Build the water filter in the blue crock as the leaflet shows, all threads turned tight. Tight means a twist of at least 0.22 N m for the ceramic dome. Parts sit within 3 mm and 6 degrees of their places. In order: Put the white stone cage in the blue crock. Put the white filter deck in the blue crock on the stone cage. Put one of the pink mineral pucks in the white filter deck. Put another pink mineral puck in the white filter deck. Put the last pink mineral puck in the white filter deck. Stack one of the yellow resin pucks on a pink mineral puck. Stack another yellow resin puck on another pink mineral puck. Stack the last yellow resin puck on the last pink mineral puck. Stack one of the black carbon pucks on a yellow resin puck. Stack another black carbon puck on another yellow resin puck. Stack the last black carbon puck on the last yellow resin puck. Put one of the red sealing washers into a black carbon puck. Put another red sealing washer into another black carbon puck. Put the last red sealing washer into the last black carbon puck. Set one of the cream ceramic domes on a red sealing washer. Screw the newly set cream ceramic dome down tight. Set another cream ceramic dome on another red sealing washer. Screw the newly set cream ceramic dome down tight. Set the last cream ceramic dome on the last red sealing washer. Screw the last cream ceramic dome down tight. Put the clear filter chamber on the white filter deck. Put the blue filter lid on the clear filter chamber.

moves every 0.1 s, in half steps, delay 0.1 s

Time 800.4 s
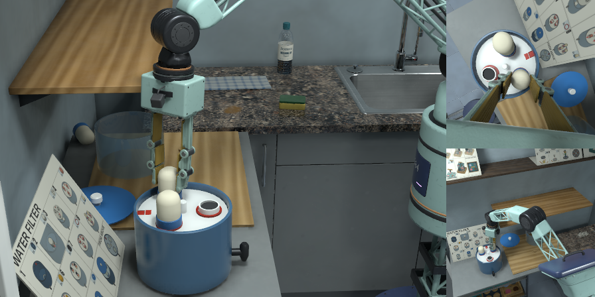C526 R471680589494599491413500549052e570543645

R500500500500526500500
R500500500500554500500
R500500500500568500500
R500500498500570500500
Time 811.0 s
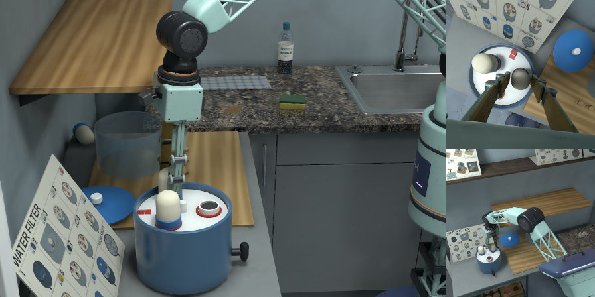C526 R471681588490599497466499594063e571543643

R498500502500430500500
R500500500500432500477
R500500500500450498500
R500500502500478498500
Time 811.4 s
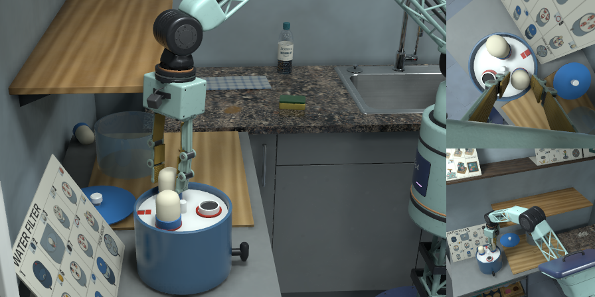C526 R471681589493599492419499558063e570543645

hold
hold
hold
hold
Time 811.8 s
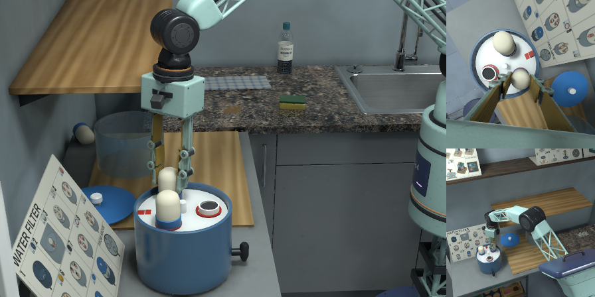C526 R471681589495600492413499550051e569544645

R500502500498520500500
R500502500498550500500
R500502498500566500500
R500502498500570498500
